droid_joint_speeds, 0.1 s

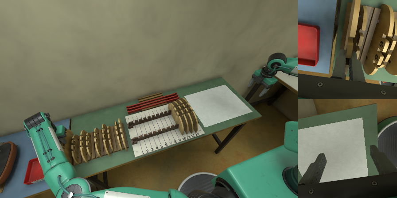R joints 132 71 -124 113 -76 91 -52, 493 -410 981, 0 0 -100, -100 1 0, 82. L joints 104 69 -103 47 93 -94 -23, 567 776 941, 0 0 -100, -1 -100 0, 8. Torso joints 530. Base. Camera 106 392 1646, 63 -17 -76, -31 -95 -5

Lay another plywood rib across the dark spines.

[0.00, 0.00, 0.00, 0.00, 0.00, 0.00, 0.00, 0.25, 0.39, -0.12, 0.06, -0.15, -0.18, -0.42, -0.05, 0.94, 0.001, 0.000, 0.000, 0.00]
